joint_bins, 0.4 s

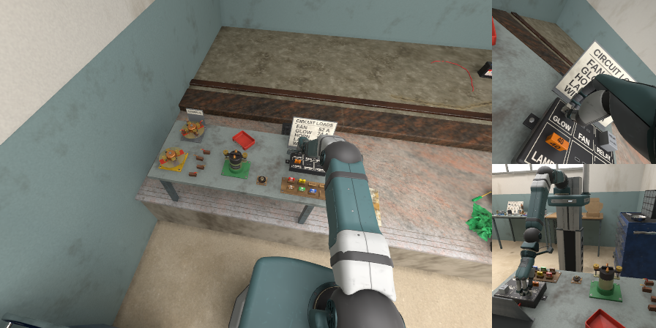R joints -9 84 59 -7 4, 769 135 61, 11 7 -99, 99 10 12, 1, tips 14 39 124, 19 55 124, 5 56 125. Torso joints 854. Base. Camera 8 194 975, 54 17 -82, 29 -96 0

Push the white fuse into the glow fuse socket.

128 140 114 131 128 0 128 129 127 127 129 128 128 128 128 128 128 128 128
